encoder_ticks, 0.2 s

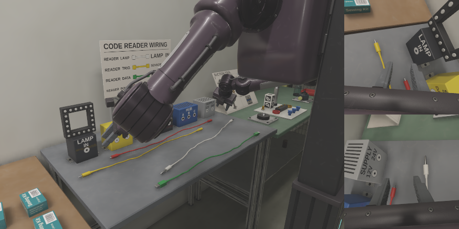R joints 2 45 -35 105 21 -78 100, 488 -356 102, 42 -50 -76, -90 -29 -31, 45. L joints 6 49 -39 107 9 -76 108, 503 335 113, 50 46 -74, 85 -43 31, 34. Torso joints 864. Base. Camera -233 684 476, 70 -64 -32, -68 -74 0
2070,2559,1651,3242,2290,1157,3189,45,2116,2600,1609,3263,2150,1181,3282,34,864,0,0,2048

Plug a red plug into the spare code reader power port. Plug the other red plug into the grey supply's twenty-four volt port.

2155,2385,1735,3103,2240,1031,3157,45,2161,2412,1696,3144,2095,1053,3250,34,864,0,0,2048
